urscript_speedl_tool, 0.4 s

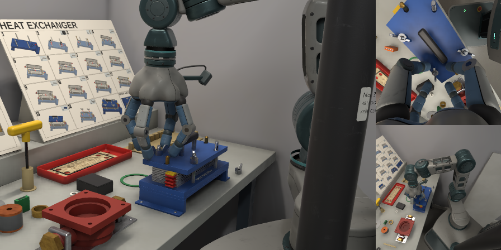R -48 262 809, 0 100 0, -39 0 -92, 53, tips 0 -37 157, 36 0 158, 0 36 157, -36 0 157. Base. Camera 369, 1 26 97, 100 -5 0

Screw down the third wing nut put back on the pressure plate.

speedl(in_tool([-0.002, -0.022, -0.001, 0.13, 0.34, 0.00]), a=5)
rq_move(206)
set_thumb([0.000, 0.025, -0.001])
set_index([-0.027, 0.000, -0.002])
set_middle([0.000, -0.024, -0.001])
set_ring([0.024, 0.000, -0.001])
set_base([0.000, 0.000, 0.000])
